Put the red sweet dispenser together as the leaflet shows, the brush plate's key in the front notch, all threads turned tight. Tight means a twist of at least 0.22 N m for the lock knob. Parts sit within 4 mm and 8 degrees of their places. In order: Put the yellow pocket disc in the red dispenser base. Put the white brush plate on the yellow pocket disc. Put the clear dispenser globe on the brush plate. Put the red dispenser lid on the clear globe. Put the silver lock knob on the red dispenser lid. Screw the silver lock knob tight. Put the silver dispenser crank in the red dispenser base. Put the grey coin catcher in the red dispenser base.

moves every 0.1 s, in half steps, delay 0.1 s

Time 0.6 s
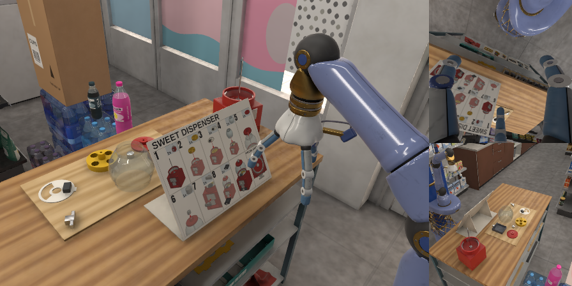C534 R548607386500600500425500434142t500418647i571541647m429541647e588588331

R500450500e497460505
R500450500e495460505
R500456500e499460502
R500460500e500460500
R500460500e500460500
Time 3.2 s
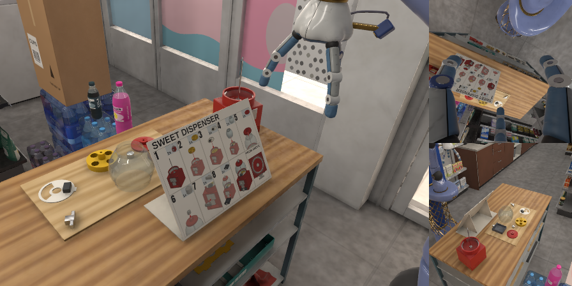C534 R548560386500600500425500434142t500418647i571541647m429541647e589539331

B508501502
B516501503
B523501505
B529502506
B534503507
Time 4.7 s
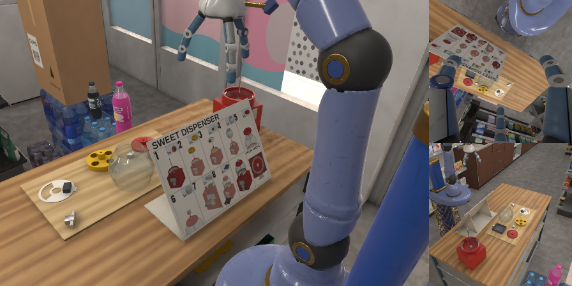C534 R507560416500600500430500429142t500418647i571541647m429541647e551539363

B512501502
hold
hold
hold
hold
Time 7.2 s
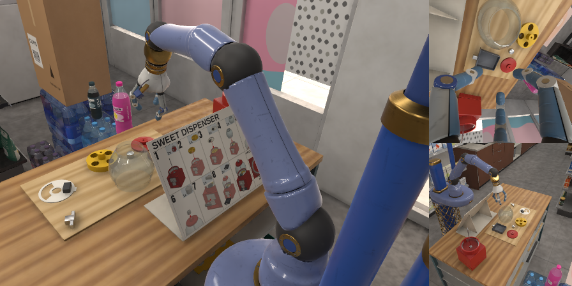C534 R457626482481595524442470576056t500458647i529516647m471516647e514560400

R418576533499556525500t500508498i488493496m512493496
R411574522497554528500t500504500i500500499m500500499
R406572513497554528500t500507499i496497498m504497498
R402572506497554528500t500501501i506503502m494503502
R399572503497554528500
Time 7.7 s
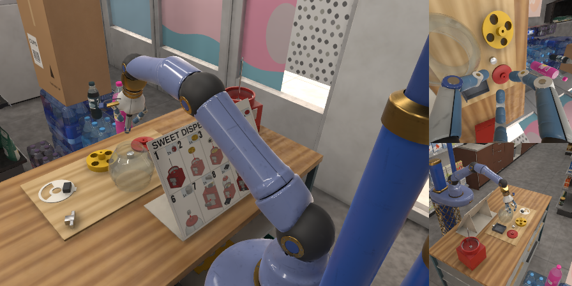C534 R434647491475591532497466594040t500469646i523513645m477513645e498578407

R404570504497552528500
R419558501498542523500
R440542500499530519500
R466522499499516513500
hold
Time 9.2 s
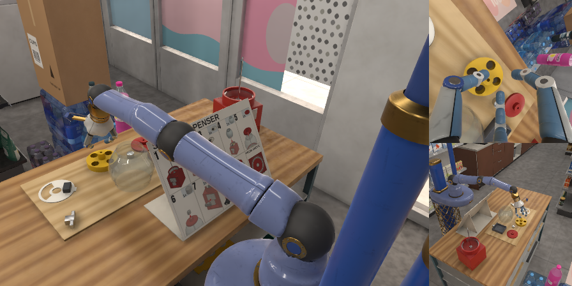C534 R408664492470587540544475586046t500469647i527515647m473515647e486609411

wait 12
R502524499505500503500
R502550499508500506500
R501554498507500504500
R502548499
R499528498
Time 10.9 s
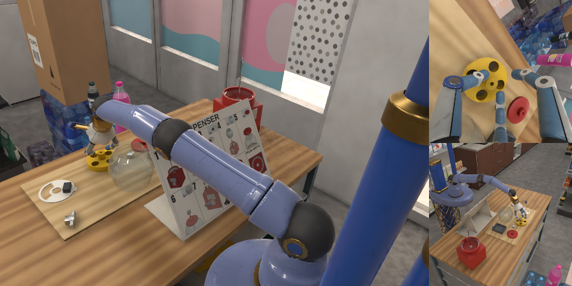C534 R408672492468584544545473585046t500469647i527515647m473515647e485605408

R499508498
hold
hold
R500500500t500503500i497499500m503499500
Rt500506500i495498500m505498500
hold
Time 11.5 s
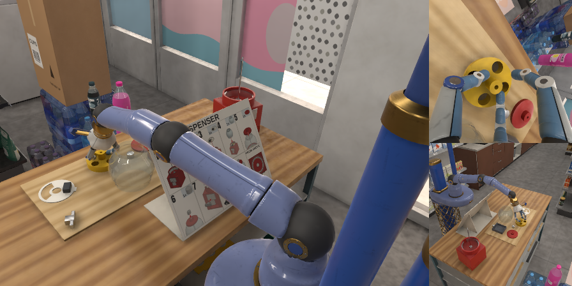C534 R408676492468584544545472585043t500470647i526515647m474515647e484607407

Rt500506500i495497500m505497500
Rt500506500i495497500m505497500
Rt500506500i495497500m505497500
Rt500506500i495497500m505497500
Rt500501500i495497500m501499500
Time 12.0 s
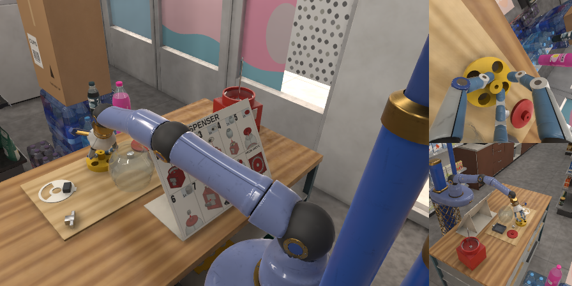C534 R408676492468584544545472585027t500479647i519511647m481512647e484607407

Ri495497500
Ri495497500m500499499
Rt500500499i495497500
Ri495497499
Rt500505498i496497497m506496497
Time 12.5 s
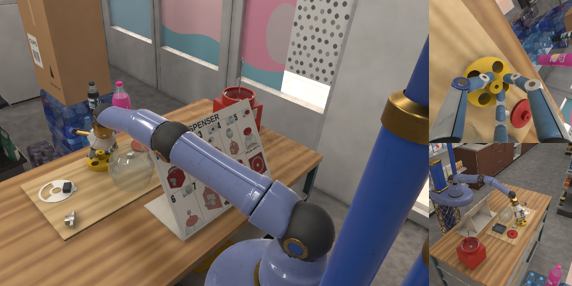C534 R408676492468584544545472585022t500479647i512507647m480512647e484607407

Rt500511496i490494494m513492494
Rt500516493i485491490m519488490
Rt500516493i486492491m519487490
Rt500513494i490495493m515489491
Rt500511496i494497496m512490494
hold
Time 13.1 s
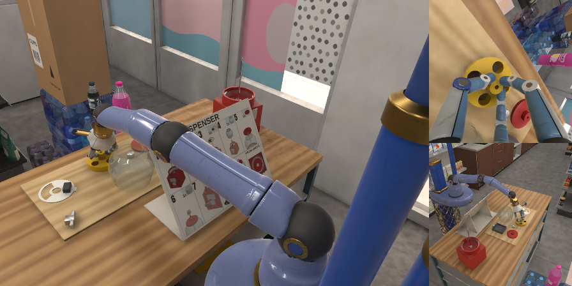C534 R408676492468584544545472585014t500481646i506503644m483512646e484607407

hold
R502472501t500511495m512489493
R508446506499498498500
R533440522496488495500
R557446541495478491500
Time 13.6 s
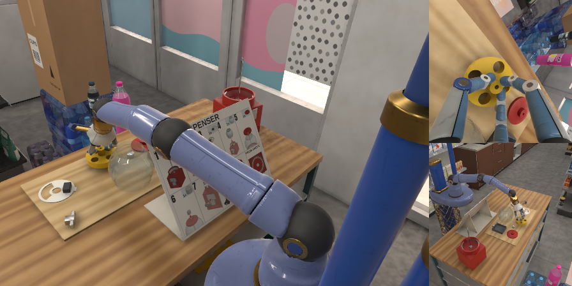C534 R409670492468584544544472585015t500481647i506504644m483512647e485604407

R574446550495470489500t500512494i492495494m514488491
R583442552494466487500t500514493i490494493m516487490
R587438538494464487500t500515492i489493492m518486489
R590434517494460487500i489494493
R585428485492460488500m517485489
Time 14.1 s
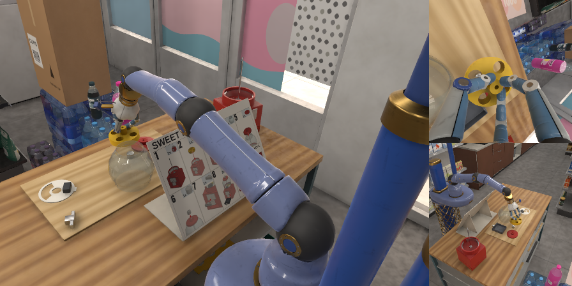C534 R429655503466589531515473595014t500482646i506503643m483511646e498595419

R576426461493462489500t500515493
R570428444494462491500
R565430435494462493500
R564430431492464494500
R562432431492464492500e538440463
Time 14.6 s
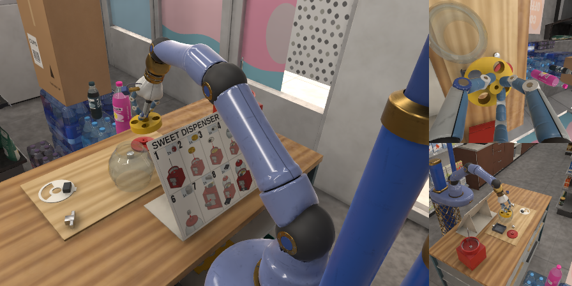C534 R449635492465593515477476594014t500482646i506503643m483511646e513571414

R561432434494464491500
R555436435494466491500
R547448446492472494500
R533462462495480495500
R518480481497490497500
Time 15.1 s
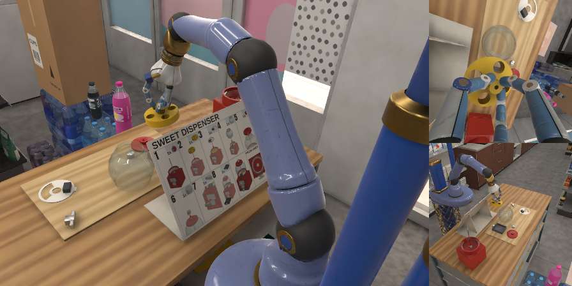C534 R465618474468595500448482583014t500481646i506503643m483511646e524557403

hold
hold
Ri490494494m517484489
hold
B500495500
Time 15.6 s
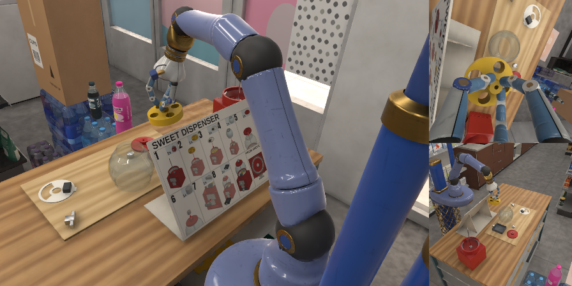C534 R467616472469595497444484581014t500481646i506503643m483511646e525555402

B501487500
B501478499
B500470499
B500463500
B501457499
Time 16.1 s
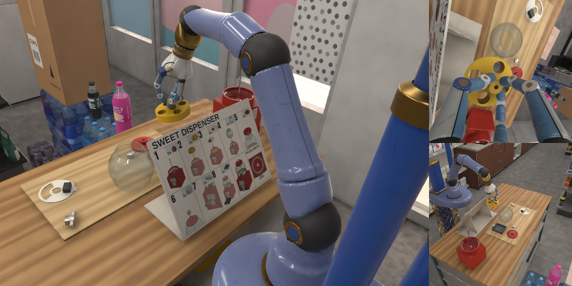C534 R473616479469595497444484581014t500481646i505503643m483511646e531555409

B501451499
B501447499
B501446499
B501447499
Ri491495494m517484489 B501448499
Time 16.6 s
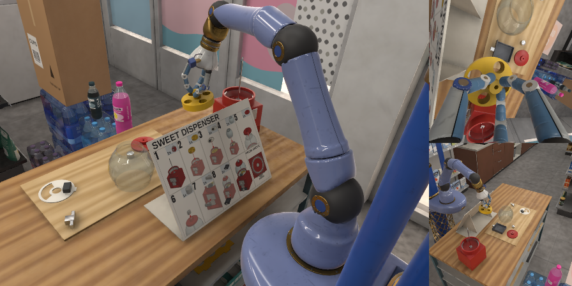C534 R493616499469595497444484581014t500481646i505503643m483511646e550555429

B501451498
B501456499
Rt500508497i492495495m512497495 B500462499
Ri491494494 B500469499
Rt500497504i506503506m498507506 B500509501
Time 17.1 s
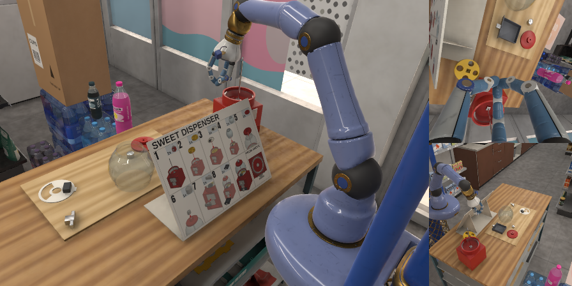C534 R511616518469595497445484582000t500490643i502502641m491499641e568555448

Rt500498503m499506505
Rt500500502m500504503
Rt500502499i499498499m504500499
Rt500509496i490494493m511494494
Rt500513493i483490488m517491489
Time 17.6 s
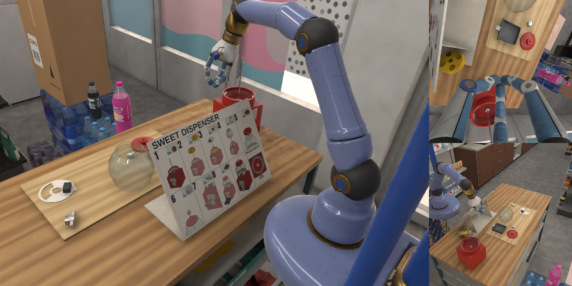C534 R510615514469595498444484581003t500490646i507504646m490505646e567555445

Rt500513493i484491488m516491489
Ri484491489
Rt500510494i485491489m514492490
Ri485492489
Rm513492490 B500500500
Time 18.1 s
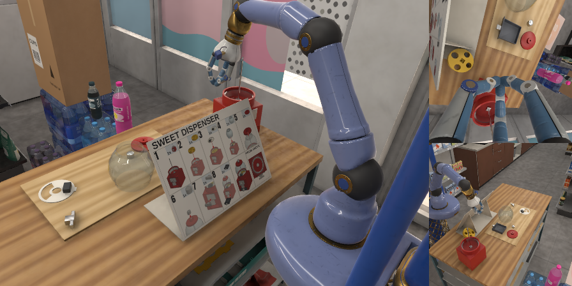C534 R509615515469595497444484582000t500493645i505503645m494503644e567555446

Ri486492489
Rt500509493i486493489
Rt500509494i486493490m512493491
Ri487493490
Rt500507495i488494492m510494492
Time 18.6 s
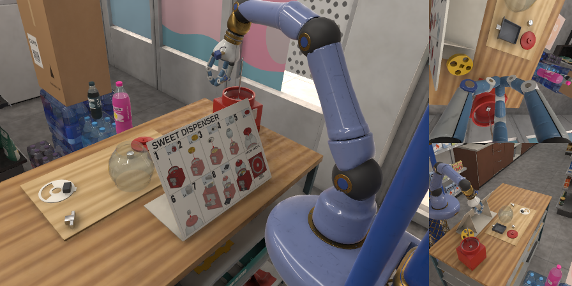C534 R509616515469595497444484582000t500492644i505503644m494502644e567555446

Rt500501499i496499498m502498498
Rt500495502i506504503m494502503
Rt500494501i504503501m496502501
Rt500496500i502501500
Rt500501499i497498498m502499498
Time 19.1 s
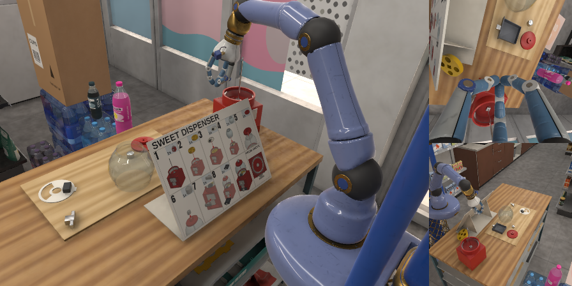C534 R509616515469595497444484582005t500488645i508505645m490504645e567555446

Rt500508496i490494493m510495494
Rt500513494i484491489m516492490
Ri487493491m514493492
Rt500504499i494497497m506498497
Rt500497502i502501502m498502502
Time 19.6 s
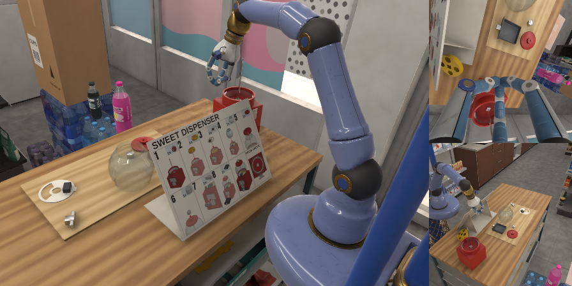C534 R509616515469595497444484582000t500491644i505503643m493502643e567555446

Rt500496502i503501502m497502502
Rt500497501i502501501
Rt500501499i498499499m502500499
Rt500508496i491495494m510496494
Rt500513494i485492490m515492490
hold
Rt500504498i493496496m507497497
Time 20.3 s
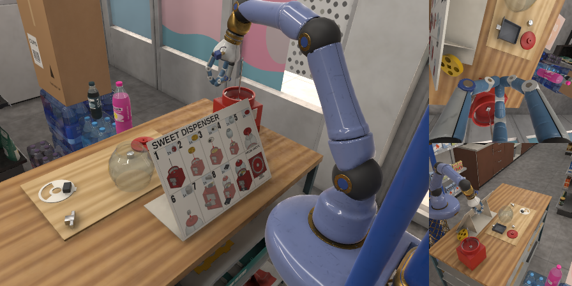C534 R509616515469595497444484582000t500491643i505502643m493502643e567555446

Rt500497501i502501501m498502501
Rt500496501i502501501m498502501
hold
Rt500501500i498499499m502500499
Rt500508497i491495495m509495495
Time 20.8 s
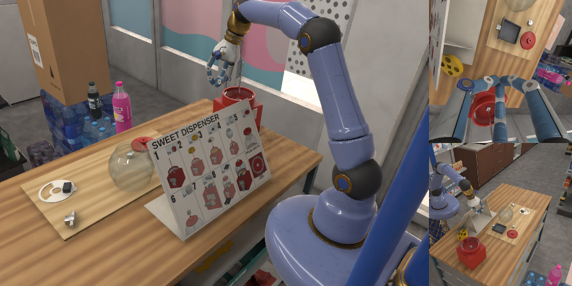C534 R509616515469595497444484582003t500488645i507504644m491504644e567555446

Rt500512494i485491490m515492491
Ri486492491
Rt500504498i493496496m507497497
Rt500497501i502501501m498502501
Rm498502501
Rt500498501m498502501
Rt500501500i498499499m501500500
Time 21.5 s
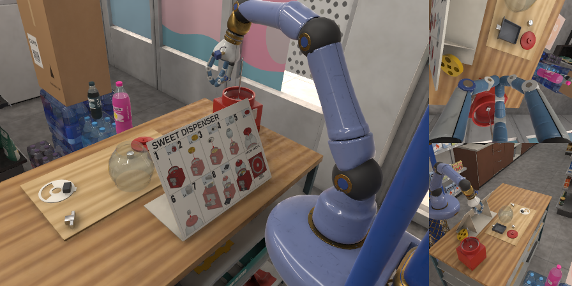C534 R509616515469595497444484582002t500489645i507503644m492503644e567555446

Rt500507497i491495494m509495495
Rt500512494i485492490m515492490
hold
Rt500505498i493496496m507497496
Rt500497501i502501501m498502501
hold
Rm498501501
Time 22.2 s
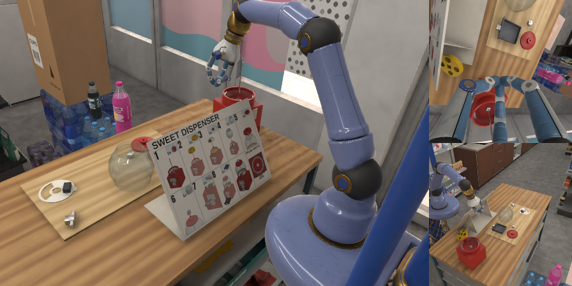C534 R509616515469595497444484582001t500490645i506503644m492503644e567555446

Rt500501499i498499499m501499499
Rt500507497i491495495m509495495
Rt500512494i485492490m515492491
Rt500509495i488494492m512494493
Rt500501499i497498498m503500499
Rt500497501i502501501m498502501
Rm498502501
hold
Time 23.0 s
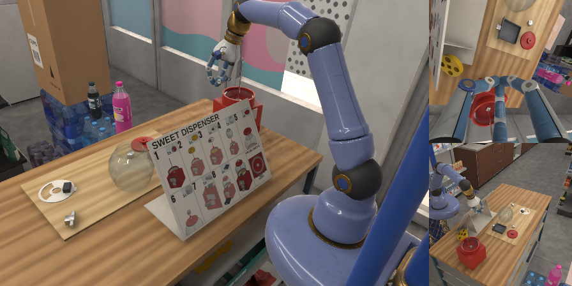C534 R509616515469595497444484582001t500489645i507503644m492503644e567555446

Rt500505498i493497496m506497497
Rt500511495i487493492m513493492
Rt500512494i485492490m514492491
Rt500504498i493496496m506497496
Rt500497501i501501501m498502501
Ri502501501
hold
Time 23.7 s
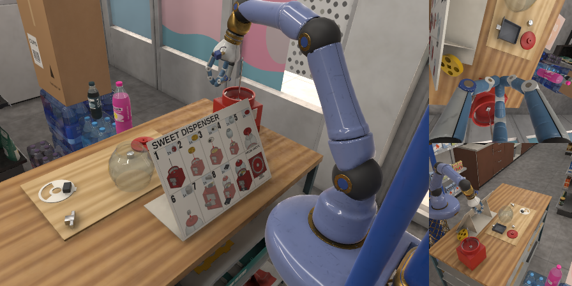C534 R509616515469595497444484582001t500490645i506503644m492503644e567555446

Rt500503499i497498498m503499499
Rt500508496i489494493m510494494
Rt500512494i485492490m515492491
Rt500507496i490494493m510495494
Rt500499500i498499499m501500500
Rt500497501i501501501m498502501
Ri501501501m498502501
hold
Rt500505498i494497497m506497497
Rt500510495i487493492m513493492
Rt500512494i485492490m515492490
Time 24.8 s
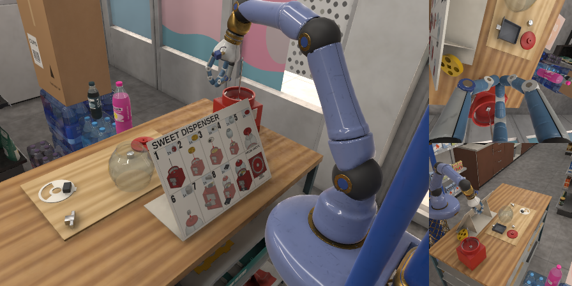C534 R509616515469595497444484582001t500489645i506503644m492503644e567555446

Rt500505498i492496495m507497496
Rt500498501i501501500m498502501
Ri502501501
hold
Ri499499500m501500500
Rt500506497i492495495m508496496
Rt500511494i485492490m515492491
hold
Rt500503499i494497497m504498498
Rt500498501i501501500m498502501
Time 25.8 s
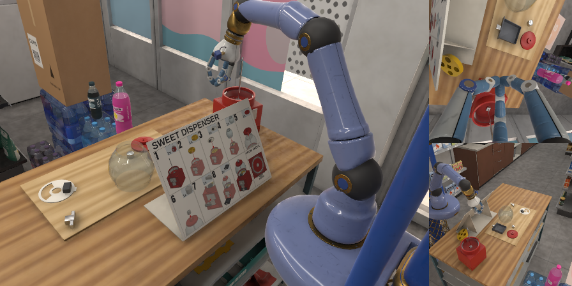C534 R509616515469595497444484582000t500491645i506502644m493503644e567555446

Rt500498501
hold
R504502507498508494500t500492503i506504503m493504503
R507506519498522484500t500466508i530518509m470517508
R510512528495536474500t500444504i553531505m447531504
R511516534495544468500t500449500i554531499m453528501
R514520538495548466500t500463494m464521494
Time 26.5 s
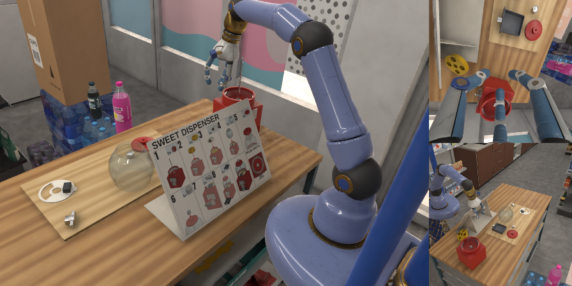C534 R511617519480598499457492590061t500459653i532518653m467518652e562559449

R514522538495548466500t500480495i518511494m483510495
R518532528494542471500i506504497
R521550515492532477500
R525564499489518489500m499501499
R525572487489506497500
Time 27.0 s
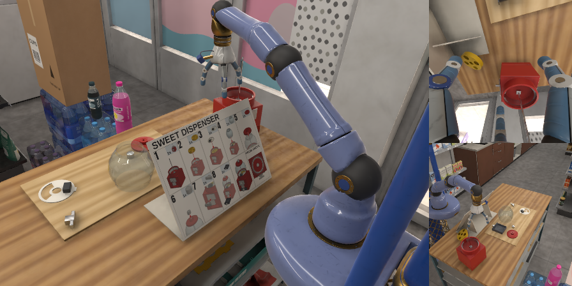C534 R517625527508600495496505600141t500420647i568539647m432539647e552578461

R525572477488498503500t500501500
R524574473489494507500
R522574473490494509500
R523572471489492507500t500501500
R523574471489492507500
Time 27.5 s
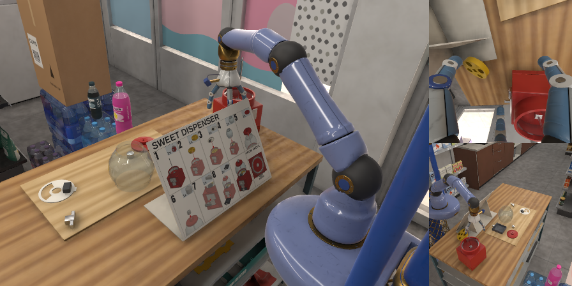C534 R523646521505599484495516599142t500420647i568539647m432539647e554573459

R522574473490494509500
R520568476489494507500
R518560476489494507500
R514542484
R507516494499498502500
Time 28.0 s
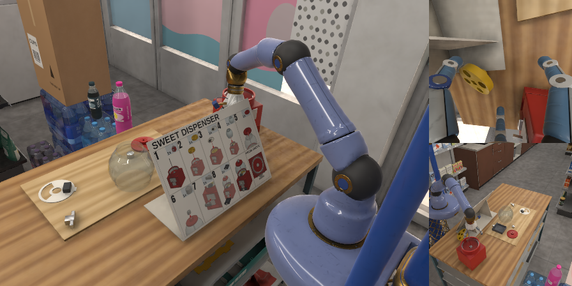C534 R529666513500597474487526596141t500421647i568539647m432539646e557573461

hold
hold
R511514493
R522526484
R526528481
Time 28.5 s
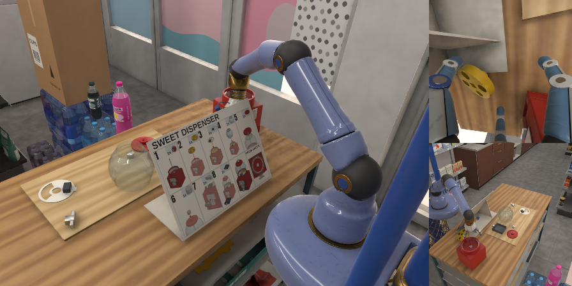C534 R530670512499596474486526595141t500421647i568539647m432539646e558573461

R522526484
R521524484
R521524484
R521524486
R519522486
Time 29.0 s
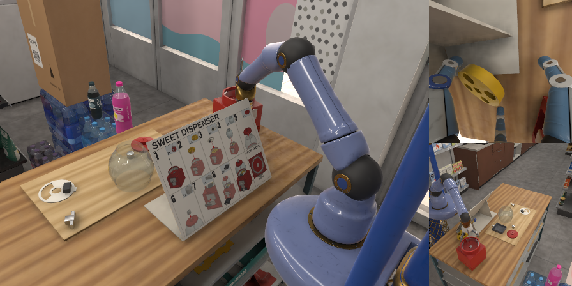C534 R536677507499596474486526595141t500421647i568539647m432539646e559571460

R510512491
hold
R500500500
hold
Rt500503500i498499500m503499500
Rt500509500i493496500m508496500
Rt500512500i490494500m511494500
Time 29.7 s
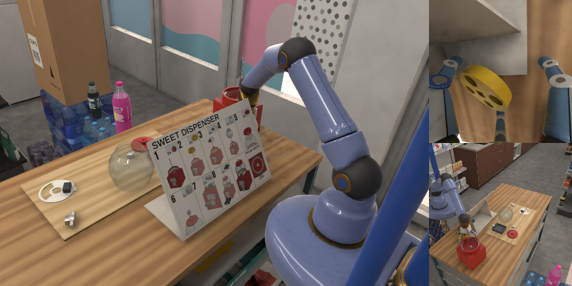C534 R539680505499596474486526595140t500422647i568539647m432539647e560571461

Rt500510500i490495500m510494500
Rt500507500i491495500m505497500
Rt500497501i498499501m504496501
Rt500503502i492495502m512491502
Rt500511503i484491502m520486502
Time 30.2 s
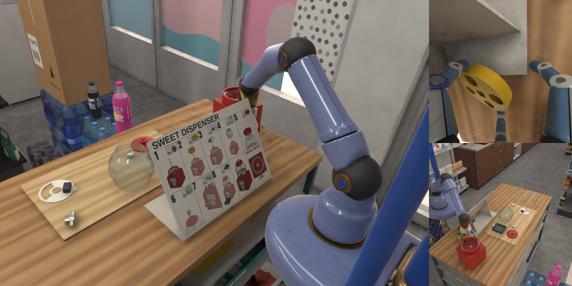C534 R539680505499596474486526595117t500432647i555532647m442535646e560571461

Rt500515502i482490500m520486501
Rt500519501i483490498m521483499
Rt500522499i488493497m520479498
Rt500517500i497498499m515479499
Rt500512500i506503500m508480500
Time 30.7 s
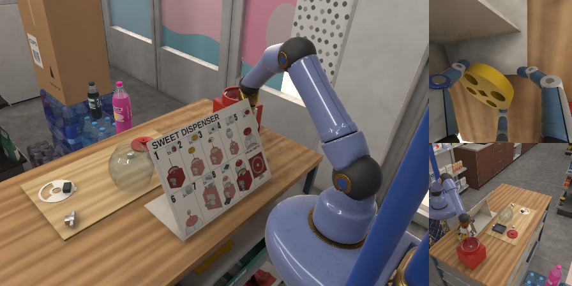C534 R539680505499596474486526595097t500433647i534520647m449537647e560571461

R501498502t501507501i513507501m504484501
R499486513t501505500i513507500m504487500
R501474525501500502500t501505501i511506500m504490501
R517476539503498510500t500504501i507504500m505492501
R536482550504494515500i505503500m505493501
